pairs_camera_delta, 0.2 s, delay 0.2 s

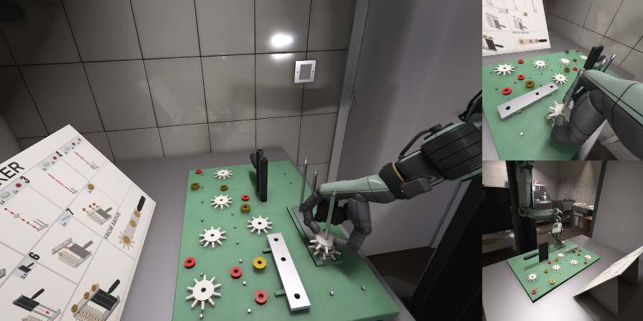R 171 161 461, -25 94 24, -62 -34 71, 18, tips 23 30 129, 23 81 131, 8 54 76, -14 50 67. Base. Camera 422, -4 -89 -46

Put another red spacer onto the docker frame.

position x=-4 y=-67 z=-35 rotation rx=+0.0 ry=+0.0 rz=+0.1 grip=+4 thumb thumb_x=+0 thumb_y=-2 thumb_z=+0 index index_x=-1 index_y=+4 index_z=+0 middle middle_x=+0 middle_y=-2 middle_z=+11 ring ring_x=+0 ring_y=-2 ring_z=+10 | base forward=+0 left=+0 turn_left=+0.0
